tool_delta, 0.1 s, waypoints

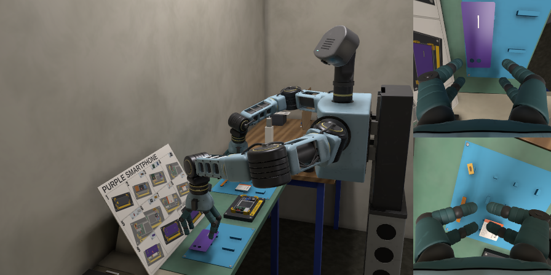R 112 628 1633, -1 96 28, 100 4 -8, 12, tips 19 -14 109, 19 14 109, -19 14 110, -19 -14 109. L -44 638 1107, 0 100 0, 94 1 -35, 63, tips 19 40 131, 19 -40 131, -19 -40 131, -19 40 131. Base. Camera 1512, -1 29 96, 100 4 0

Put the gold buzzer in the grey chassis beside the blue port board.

R575480541501502485501t500500500i500500500m500500500r500500500 L500500500500500500501t500499500i500500500m500500500r500500500 B500500500
